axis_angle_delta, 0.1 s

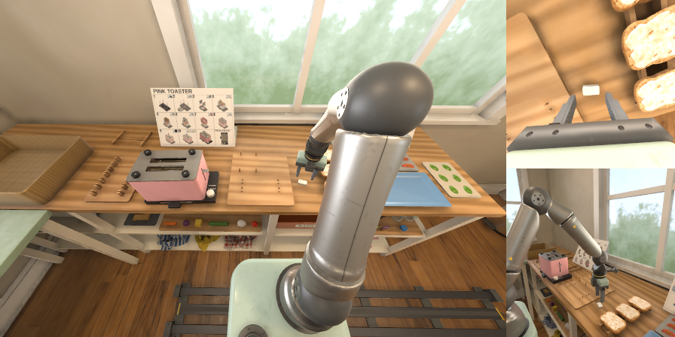R 466 -84 883, 0 0 -100, -30 -95 0, 54. Base. Camera 9 150 1480, 64 0 -77, 0 -100 0

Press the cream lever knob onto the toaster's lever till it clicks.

position: 0.0 0.0 -0.3; rotation: 0.19 -0.09 -0.98 0.1
base: 0.0 0.0 0.0
